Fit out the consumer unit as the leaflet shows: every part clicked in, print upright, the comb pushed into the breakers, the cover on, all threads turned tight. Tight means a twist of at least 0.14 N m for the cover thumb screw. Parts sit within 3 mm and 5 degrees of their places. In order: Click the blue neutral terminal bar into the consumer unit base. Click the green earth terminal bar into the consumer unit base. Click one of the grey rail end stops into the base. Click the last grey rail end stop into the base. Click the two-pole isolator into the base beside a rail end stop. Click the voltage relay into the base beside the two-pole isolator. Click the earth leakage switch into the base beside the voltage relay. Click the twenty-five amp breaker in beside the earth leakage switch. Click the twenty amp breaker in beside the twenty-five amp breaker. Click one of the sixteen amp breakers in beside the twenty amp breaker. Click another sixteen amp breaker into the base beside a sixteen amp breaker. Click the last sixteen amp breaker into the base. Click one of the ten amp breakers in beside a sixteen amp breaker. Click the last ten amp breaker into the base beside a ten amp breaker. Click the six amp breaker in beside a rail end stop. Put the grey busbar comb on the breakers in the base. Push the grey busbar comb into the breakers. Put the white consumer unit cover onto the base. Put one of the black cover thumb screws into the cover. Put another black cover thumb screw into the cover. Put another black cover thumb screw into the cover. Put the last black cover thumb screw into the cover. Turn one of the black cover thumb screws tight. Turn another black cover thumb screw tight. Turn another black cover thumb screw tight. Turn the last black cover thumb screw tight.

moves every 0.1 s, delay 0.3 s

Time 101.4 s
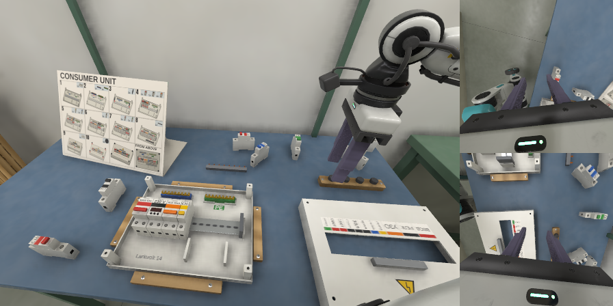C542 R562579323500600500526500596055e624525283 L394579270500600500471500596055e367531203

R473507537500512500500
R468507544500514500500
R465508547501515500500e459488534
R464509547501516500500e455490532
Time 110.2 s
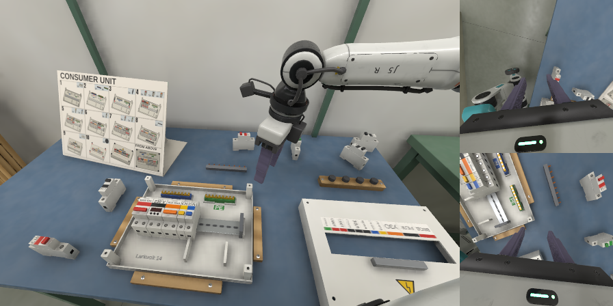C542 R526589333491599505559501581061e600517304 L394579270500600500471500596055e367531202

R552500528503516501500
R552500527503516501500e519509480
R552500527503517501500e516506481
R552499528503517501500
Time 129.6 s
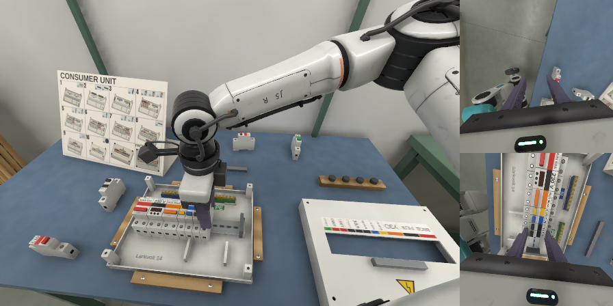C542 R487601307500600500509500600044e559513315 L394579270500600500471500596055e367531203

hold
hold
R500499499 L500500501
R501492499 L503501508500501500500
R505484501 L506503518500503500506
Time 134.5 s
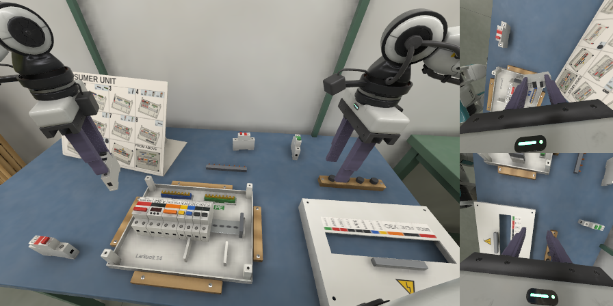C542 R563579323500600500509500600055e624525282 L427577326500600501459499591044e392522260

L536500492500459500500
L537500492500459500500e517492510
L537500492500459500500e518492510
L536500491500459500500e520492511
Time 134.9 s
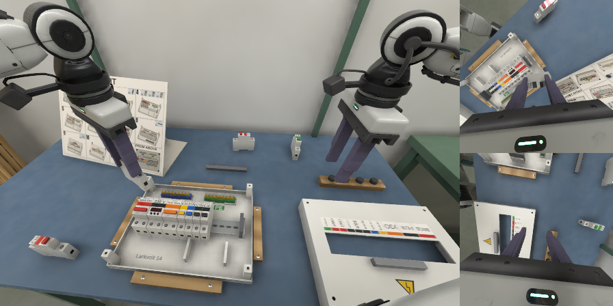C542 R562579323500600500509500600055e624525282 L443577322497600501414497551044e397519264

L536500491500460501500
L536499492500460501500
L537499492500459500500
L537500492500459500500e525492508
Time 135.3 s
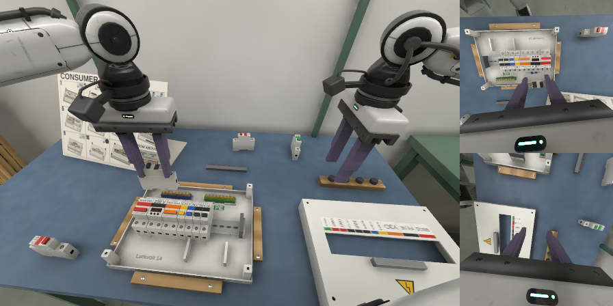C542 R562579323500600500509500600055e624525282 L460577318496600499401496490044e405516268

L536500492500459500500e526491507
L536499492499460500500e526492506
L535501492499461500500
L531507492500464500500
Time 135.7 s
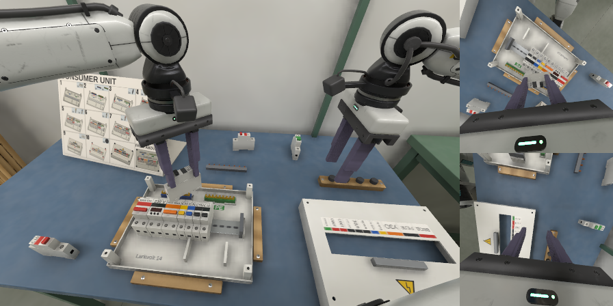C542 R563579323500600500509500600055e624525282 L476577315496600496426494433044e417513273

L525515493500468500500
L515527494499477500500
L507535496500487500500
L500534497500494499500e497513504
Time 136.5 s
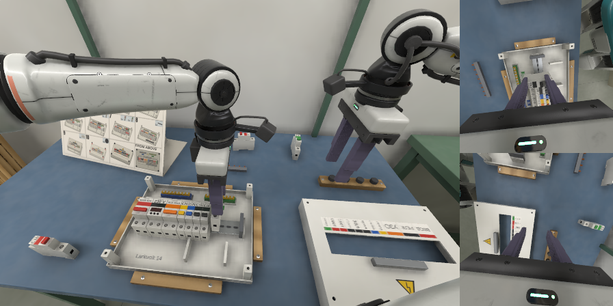C542 R562579323500600500509500600055e624525282 L493594309500600493492493401044e429515278

hold
hold
hold
L499503497500501501500
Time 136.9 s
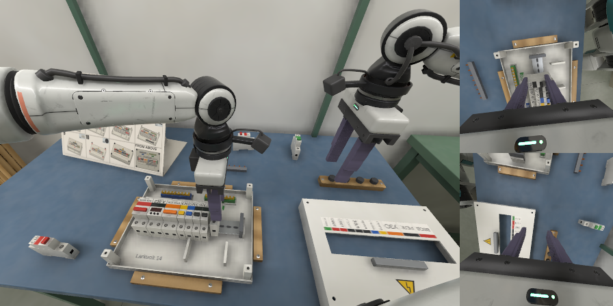C542 R563579323500600500509500600055e624525282 L493598309500600493492493401044e428518278

L497506494
L498505494
L498502496501500500500
L498501497504500500500
L499502497506500500500
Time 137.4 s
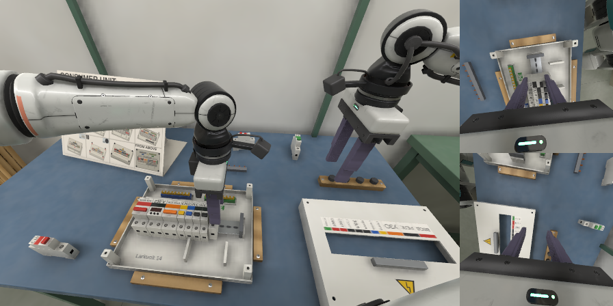C542 R562579323500600500509500600055e624525282 L492600308499600493491493401044e428518278

L500505498505500500500
L500508500
L500510501
L500513501
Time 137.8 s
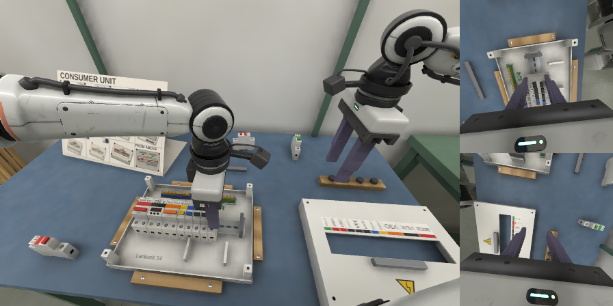C542 R562579323500600500509500600055e624525282 L492601306499600500491499400044e425517277

hold
hold
L500508500
L500504500
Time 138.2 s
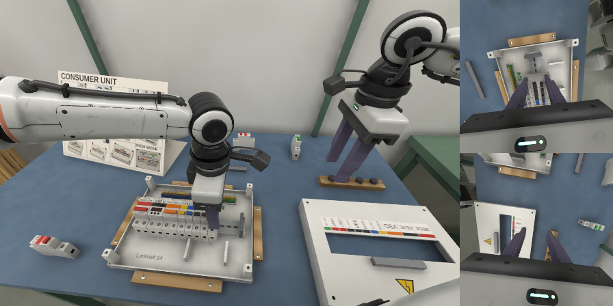C542 R563579324500600500509500600055e624525283 L492601307499600500491500400044e425517278

L500500500
L500498500
L500497500
hold
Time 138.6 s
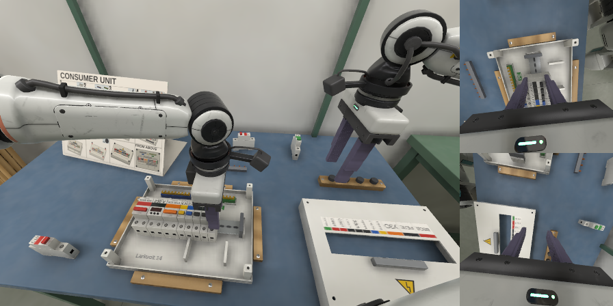C542 R563579323500600500509500600055e624525282 L492601306499600500491500400044e425517277

hold
L500498500
L500500500500500500511
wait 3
L500499500
L499492500500501500500
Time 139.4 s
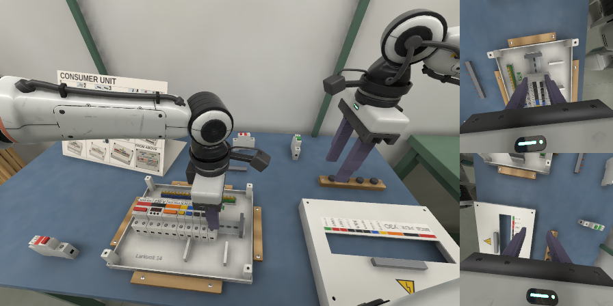C542 R562579323500600500509500600055e624525282 L492601306499600500491500400044e425517277

L496484500500502500500
L486478498500507500500
L475476495500513500506
L462483494500519500500e466492484
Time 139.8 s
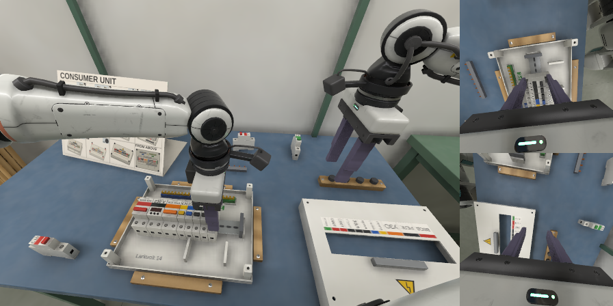C542 R562579323500600500509500600055e624525282 L492600306499600500491500400055e425516277

L452493493499523500500e459498480
L448498492499525500500
L448500492499526501500
L448500491499526501500
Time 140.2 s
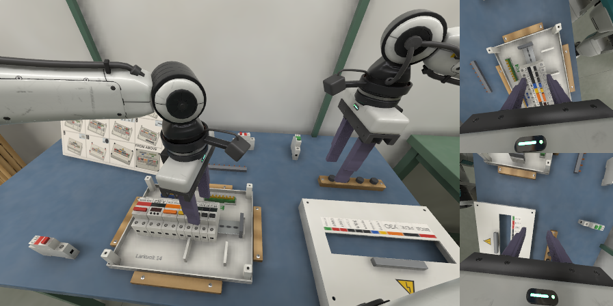C542 R562579323500600500509500600055e624525282 L481590305500600501472501404060e414512272

L448500491500526500500
L448501492500526500500e466507467
L447501492499526501500
L448500492499526501500
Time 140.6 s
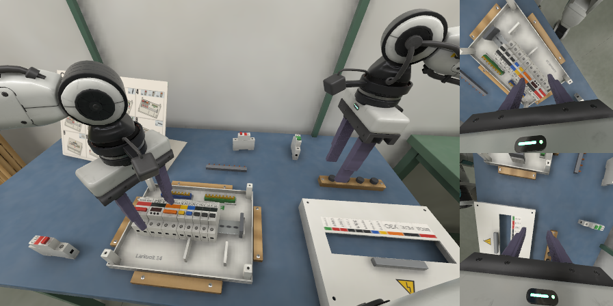C542 R563579323499600500509500600055e624525282 L460589301500600501441500419061e394515260

L448500492499526501500
L448500492500526501500
L449500492500526501500e483508467
L454501493500523501500e488505472
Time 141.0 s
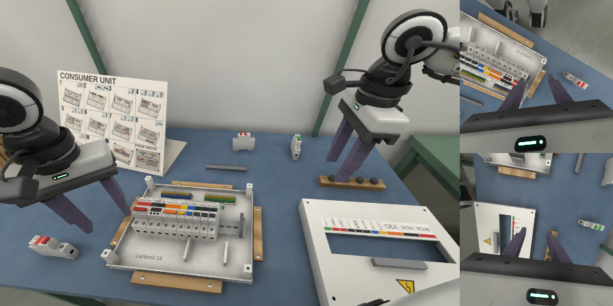C542 R562579323499600500509500600055e624525282 L434590297501600500412501453061e380520244

L460501494500520501500e491506477
L468503495499516501500e494506484
L476505496499512501500e496503488
L485506498500508501500
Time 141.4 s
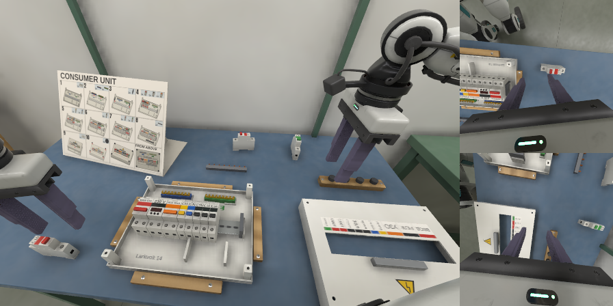C542 R563579323500600500509500600055e624525282 L412590294501600501401501490061e372524229

L493506499500504500500
L497504500
hold
hold
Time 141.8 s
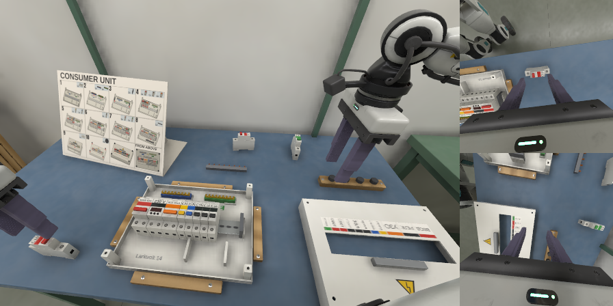C542 R563579323500600500509500600055e624525282 L400592292500600500400500510061e370526223

L501500500
hold
hold
L500507500
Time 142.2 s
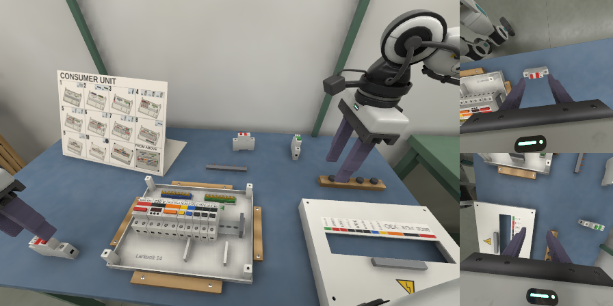C542 R563579323500600500509500600055e624525282 L399593292501600500401501511061e370526223

L501514499501500501500
L501519499
L500521500
L500517500
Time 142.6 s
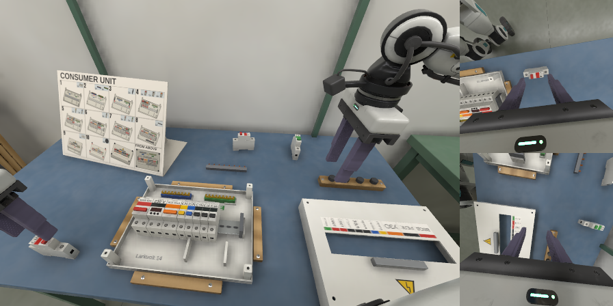C542 R562579323500600500509500600055e624525282 L400594292500600500401500511061e369527223

L500511500500500500460
L500505500500500500460
L500501500500500500460
hold
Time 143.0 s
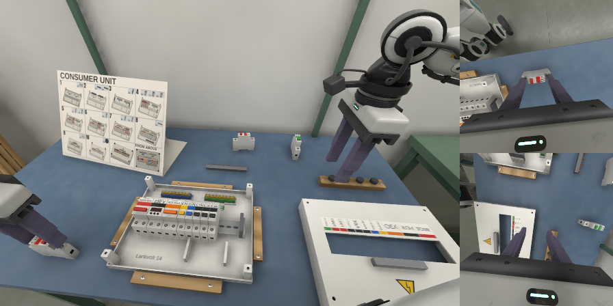C542 R563579323500600500509500600055e624525282 L400602292500600500401500511061e369529223

L500500500500500500460
L500500500500500500490
L500499500500500500490
L500495500500500500490
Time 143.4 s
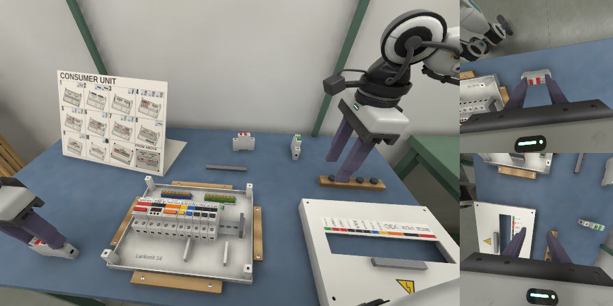C542 R562579323500600500509500600055e624525282 L400603292499600500401499511048e369530223

L500488500
L500477500
L501466500500501500500
L503456500e503483502
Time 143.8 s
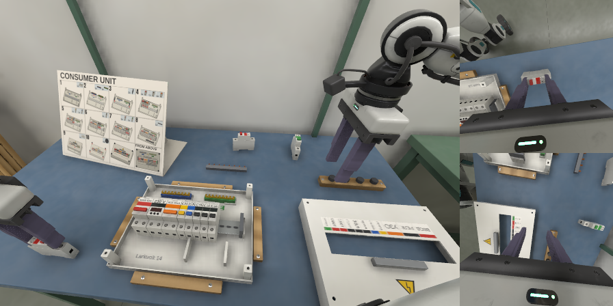C542 R563579323500600500509500600055e624525282 L400602292499600500401499511044e369530223

L506451501500503500500e505480506
L517458503499508499500e506483511
L530469505499513499500e509485519
L541483508500518500500e511488525
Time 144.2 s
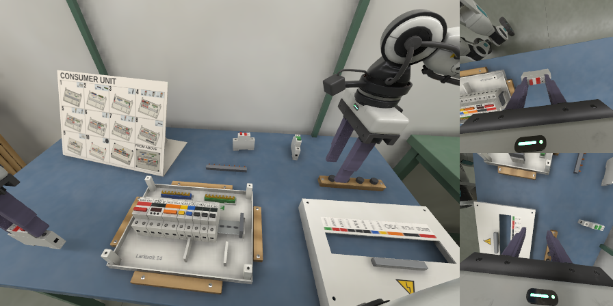C542 R563579323500600500509500600055e624525282 L401585292500600501401499512044e370525223

L549494508500522499500e514491530
L553499508499523498500e517492533
L554500509499523498500e520492534
L554500509500523499500
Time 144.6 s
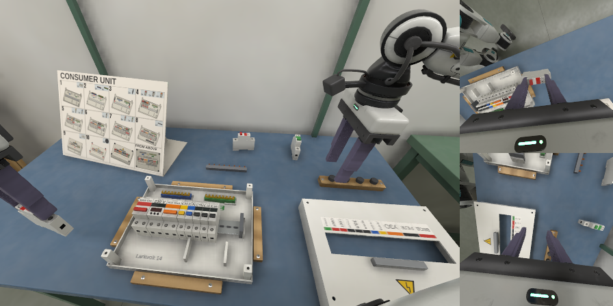C542 R562579323500600500509500600055e624525282 L416574295500600500406500535044e374518231

L553499509500524499500
L553499509499524498500
L553500509499523498500
L553500509500523499500e536496532
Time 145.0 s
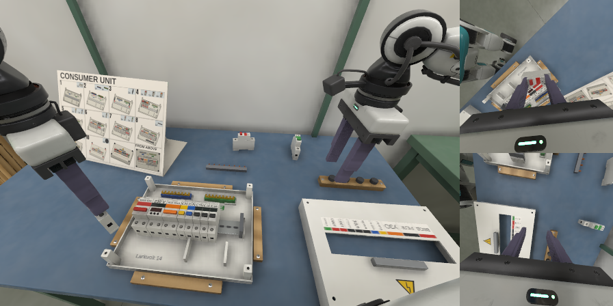C542 R563579323500600500509500600055e624525282 L440574298501600498425502566044e383514246

L553500509500523499500e540495530
L553500509499523499500e543498528
L553500509499523499500e545501525
L552501509500523499500e546502522
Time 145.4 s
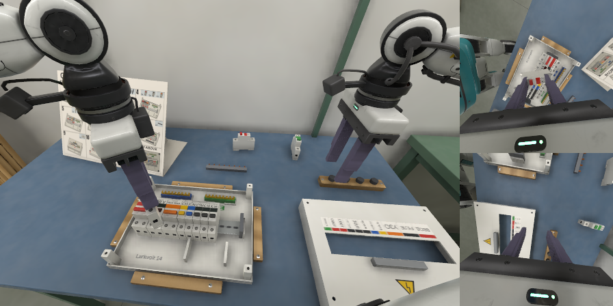C542 R563579323500600500509500600055e624525282 L461574302502600496450504586044e398513262

L549503508500522499500e545504518
L541512507500519499500e538509514
L531522505500515499500e528513510
L516533503500509500500e514517507
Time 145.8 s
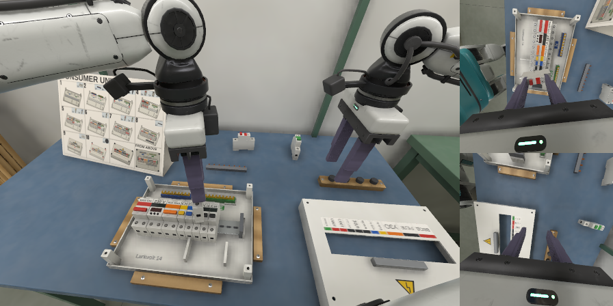C542 R562579323500600500509500600055e624525282 L487574306500600493488507599044e418513274

L504539501501504500500e501520505
L498536499501502499500e495517503
L496528499
L497518499
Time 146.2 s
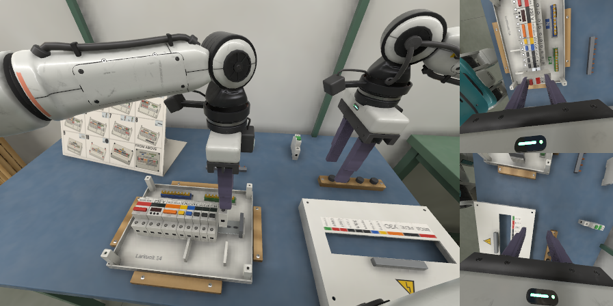C542 R562579323500600500509500600055e624525282 L498583308499600492507508599044e432519279

L498511500
L499505500
hold
hold
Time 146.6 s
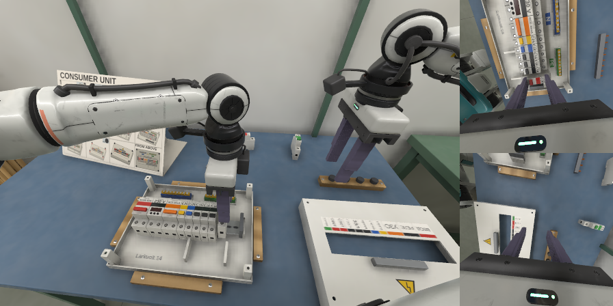C542 R563579323500600500509500600055e624525282 L497597307500600493509507599044e430525280

L498503499
L497506499
L497505498
L498503498501500500500
L498502497504500500500
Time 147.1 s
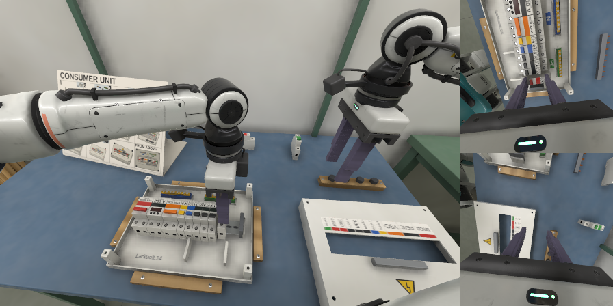C542 R562579323500600500509500600055e624525282 L497598307500600493509507599044e429526280

L499503497507500500500
L500505498
L500508500
L500511501
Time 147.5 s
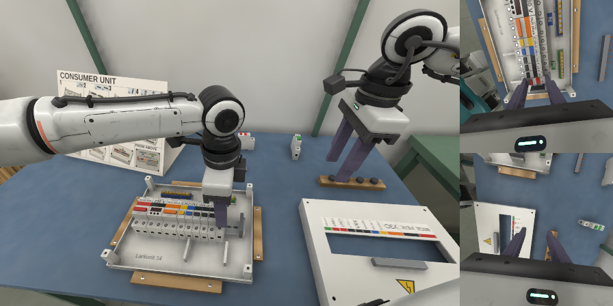C542 R562579323500600500509500600055e624525282 L496600306500600496509504600044e427526280

L499513501
L499513501
L500512501
L500508501
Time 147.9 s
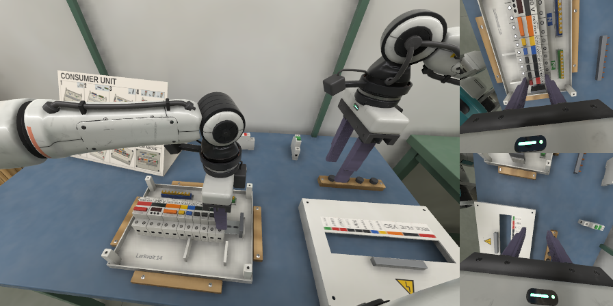C542 R562579324500600500509500600055e624525283 L496601306500600501509499600044e426526280

L500504501
L500501501
L500498501
L500497501
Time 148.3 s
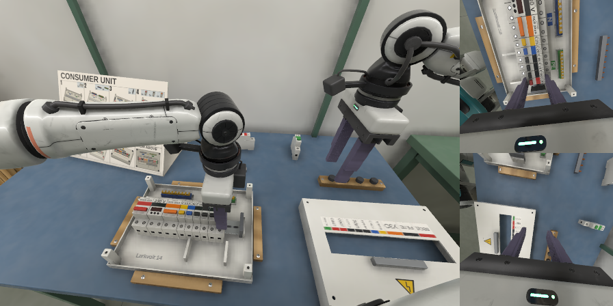C542 R563579323500600500509500600055e624525282 L496601306500600500509500600044e426526280

hold
hold
L500499501
L500500501500500500511
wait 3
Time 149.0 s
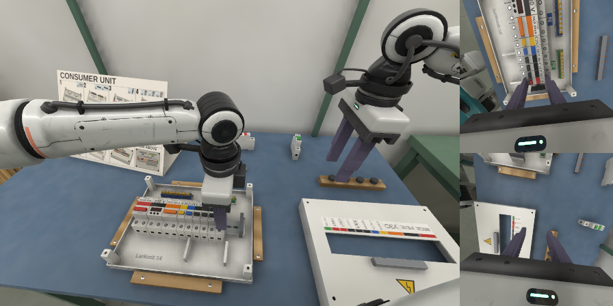C542 R562579323500600500509500600055e624525282 L496601306500600501509499600044e426526279

hold
hold
R499500501500501500500 L500499499
R495501506500504500500 L499491499e500492499
R490502513500509501506 L496482499e496487497
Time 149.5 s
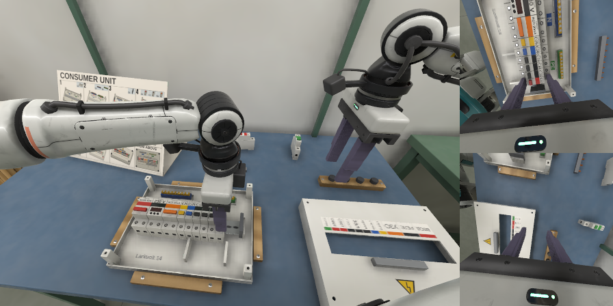C542 R562579323500600500509500600055e624525282 L496601306500600501509499600055e426526279

R481503525500516502500 L486474496e487486494
R473503535501522502500 L475471491e475485489
R468504540502526502500e472483527 L459478486e461488483
R466505543503528503500e469485527 L448486482e451494477
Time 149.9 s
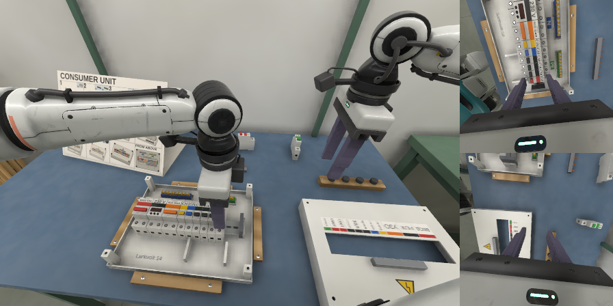C542 R560580326499600500516500599055e622523285 L495597306500600501509499600055e425523279

R465505544503528503500e467489526 L443492480e448498471
R465505544503528503500e465492525 L442495479e450501466
R466504544504528503500e463494523 L442495479e452503461
R466504544504528503500e460496521 L441495479e455504457
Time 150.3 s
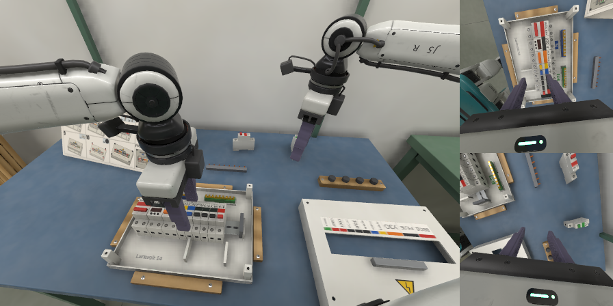C542 R547582343496600502552500585061e610517297 L478587300500600501509499600055e408519271

R466505544504528502500 L441495479e459506453
R466506543505528502500 L441495479e464507450
R469508540505526501500 L441495479e469507447
R473509535504522501500 L442495479
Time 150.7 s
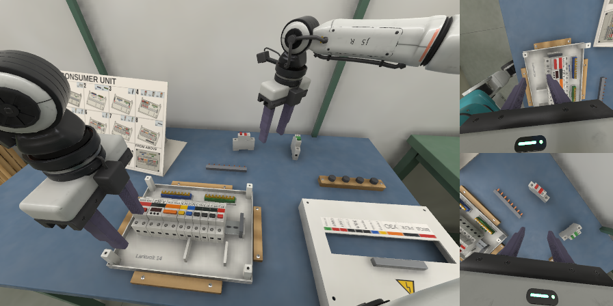C542 R530584365494600508586501551061e592514308 L449584290501600501509499600055e386519253

R479511528504517501500 L442495480
R484512521503513500500 L443496480
R491511513502508500500 L448496481
R496508506502504500500 L454497484
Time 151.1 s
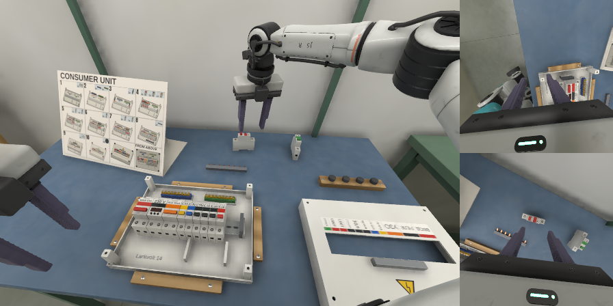C542 R518587380497599514598500520061e571516315 L426582281501600501509499600055e372523229

R500504503 L464497488
R500502501 L472498491499499501500
L481499493
R500500500 L489499496
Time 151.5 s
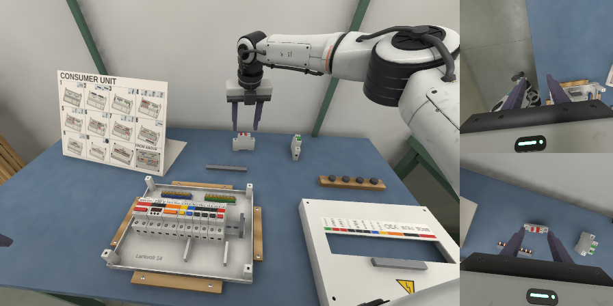C542 R513592386499599517600500506061e562520317 L402580273501600501509499600055e367529209

L495499499
L498500500
hold
L500500500
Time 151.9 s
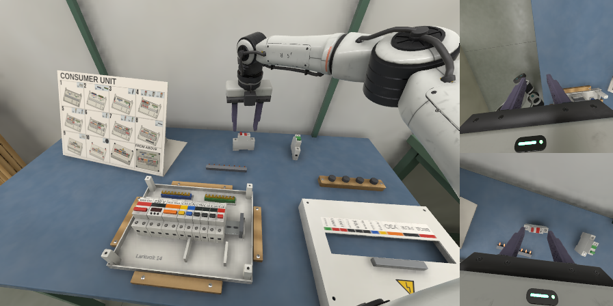C542 R513592386499598517600500506061e562520317 L394579270500600500508500600055e367530203

R500501500
R500507500
R500514500
R500520499
R500521499
